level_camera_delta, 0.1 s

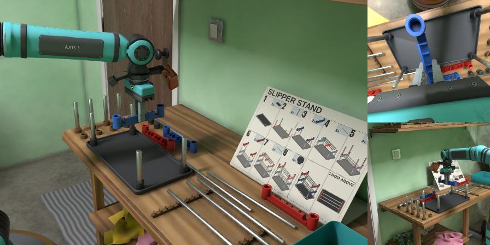R -134 490 1113, -1 100 1, -59 -1 81, 17. Base. Camera 671, 1 41 91, 100 -2 0

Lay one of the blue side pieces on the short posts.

R534502447499500500483 B500500500
